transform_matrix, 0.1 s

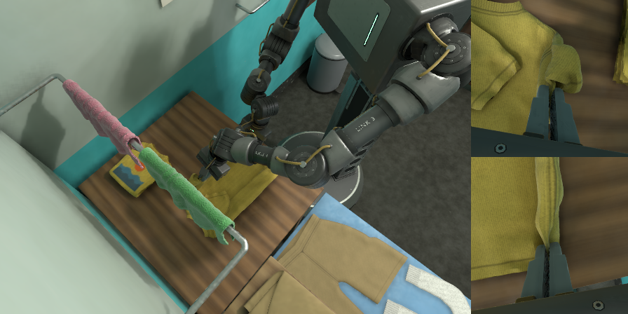R 426 -1 798, 29 4 -96, 44 -89 9, 3. L 637 84 843, 46 -3 -89, 34 -92 20, 4. Base. Camera 679 561 1882, -15 -43 -89, -93 37 -2
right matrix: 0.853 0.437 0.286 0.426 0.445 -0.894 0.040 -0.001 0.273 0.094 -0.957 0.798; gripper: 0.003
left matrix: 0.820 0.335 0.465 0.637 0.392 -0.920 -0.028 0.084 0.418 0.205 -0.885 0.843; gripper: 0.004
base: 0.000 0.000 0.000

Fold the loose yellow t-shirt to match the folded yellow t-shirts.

right matrix: 0.845 0.434 0.312 0.420 0.455 -0.890 0.006 0.009 0.280 0.137 -0.950 0.798; gripper: 0.000
left matrix: 0.788 0.397 0.471 0.626 0.475 -0.878 -0.054 0.106 0.392 0.266 -0.881 0.839; gripper: 0.000
